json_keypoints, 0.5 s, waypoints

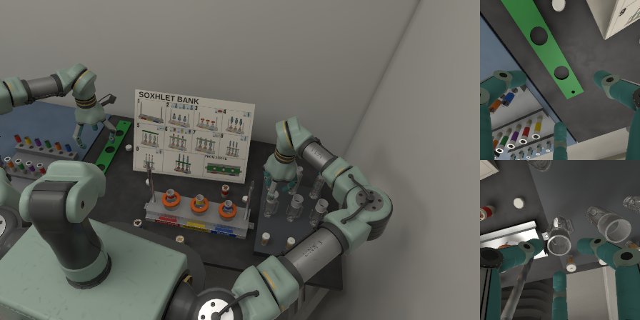R 531 -232 178, 0 0 -100, -58 -81 0, 46, tips 0 -31 146, 27 15 147, -27 15 147. L 526 401 148, 0 0 -100, 19 -98 0, 87, tips 0 52 146, 45 -26 146, -45 -26 146. Base. Camera -136 -253 1008, 66 14 -74, 32 -94 10
{"right": {"points": [531.3, -231.6, 298.3, 550.2, -204.8, 178.1, 511.6, -258.8, 178.4], "thumb": [0.0, -31.2, 146.3], "index": [27.2, 15.4, 146.8], "middle": [-27.2, 15.5, 146.8]}, "left": {"points": [525.7, 401.0, 268.4, 536.1, 348.5, 148.2, 515.2, 453.9, 148.5], "thumb": [0.0, 51.8, 146.5], "index": [44.7, -26.0, 146.1], "middle": [-44.9, -25.5, 146.4]}, "base": [0.0, 0.0, 0.000]}

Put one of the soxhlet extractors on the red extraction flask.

{"right": {"points": [533.8, -231.1, 255.7, 552.5, -204.5, 135.6, 514.2, -258.1, 135.8], "thumb": [0.0, -31.1, 146.3], "index": [26.8, 15.4, 146.1], "middle": [-26.8, 15.4, 146.1]}, "left": {"points": [525.8, 401.2, 268.3, 536.1, 348.3, 148.2, 515.2, 454.3, 148.3], "thumb": [0.0, 51.5, 146.4], "index": [44.7, -25.9, 146.0], "middle": [-45.3, -25.5, 146.3]}, "base": [0.0, 0.1, 0.000]}
